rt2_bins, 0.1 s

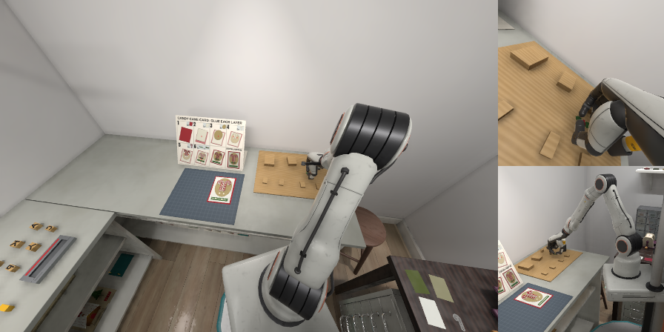R 528 -381 835, 3 -1 -100, 93 -38 3, 1, tips 24 49 155, 26 80 157, 9 63 94, -14 59 84, -31 58 76. Base. Camera 18 131 1566, 66 -20 -72, -29 -96 0

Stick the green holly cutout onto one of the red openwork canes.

0 129 143 135 128 130 128 255 128 128 128 128 128 128 128 128 128 128 128 128 128 128 128 128 128 128
